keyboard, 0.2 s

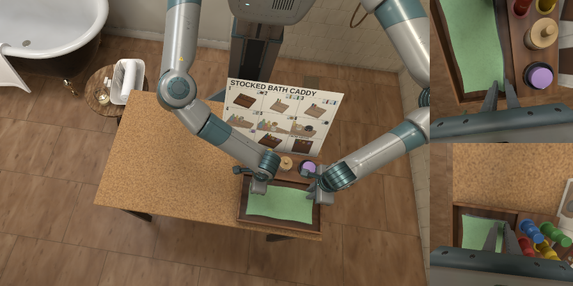R 168 1010 244, 0 100 0, 16 0 99, 19. L 383 1009 209, 0 100 0, 16 0 99, 18. Base. Camera 1858, 1 92 38, 100 -2 0

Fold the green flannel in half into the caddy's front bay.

R> d1 r17 w7 L> r17 w6
